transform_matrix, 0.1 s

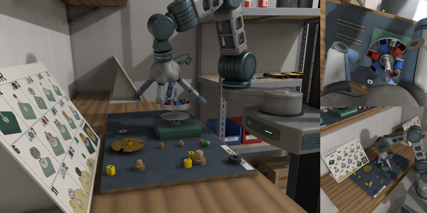R 479 -54 968, -14 -24 -96, 51 81 -27, 22, tips 0 -21 128, 124 0 138, 0 20 128, -124 0 138. Base. Camera 693 725 1154, -23 -94 -24, -97 24 -2
matrix: -0.847 0.515 -0.136 0.479 0.532 0.813 -0.238 -0.054 -0.012 -0.274 -0.962 0.968; gripper: 0.022; thumb: 0.000 -0.021 0.128; index: 0.124 0.000 0.138; middle: 0.000 0.020 0.128; ring: -0.124 0.000 0.138
base: 0.000 0.000 0.000

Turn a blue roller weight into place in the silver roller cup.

matrix: -0.847 0.514 -0.136 0.479 0.532 0.813 -0.238 -0.055 -0.012 -0.274 -0.962 0.968; gripper: 0.021; thumb: 0.000 -0.021 0.127; middle: 0.000 0.021 0.127
